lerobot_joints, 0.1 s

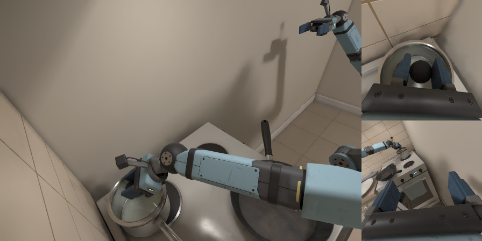R joints 39 21 -18 114 -97 60 -12, 582 -103 1195, 31 95 -7, 93 -32 -20, 94. L joints -41 98 27 65 -125 38 60, 551 978 1079, 48 67 -56, 81 -58 0, 40. Torso joints 293. Camera 198 1006 1559, 63 -42 -65, -64 -76 -12
{"right_j1.pos": 38.6, "right_j2.pos": 20.9, "right_j3.pos": -18.3, "right_j4.pos": 114.4, "right_j5.pos": -97.2, "right_j6.pos": 60.3, "right_j7.pos": -11.9, "right_grip.pos": 100, "left_j1.pos": -41.1, "left_j2.pos": 97.9, "left_j3.pos": 26.8, "left_j4.pos": 65.3, "left_j5.pos": -125.1, "left_j6.pos": 38.3, "left_j7.pos": 59.7, "left_grip.pos": 43, "t1.pos": 292.6}

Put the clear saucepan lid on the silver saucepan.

{"right_j1.pos": 38.6, "right_j2.pos": 21.0, "right_j3.pos": -18.3, "right_j4.pos": 114.4, "right_j5.pos": -97.2, "right_j6.pos": 60.3, "right_j7.pos": -11.9, "right_grip.pos": 100, "left_j1.pos": -41.5, "left_j2.pos": 97.7, "left_j3.pos": 26.6, "left_j4.pos": 65.7, "left_j5.pos": -125.7, "left_j6.pos": 38.0, "left_j7.pos": 60.6, "left_grip.pos": 27, "t1.pos": 292.7}
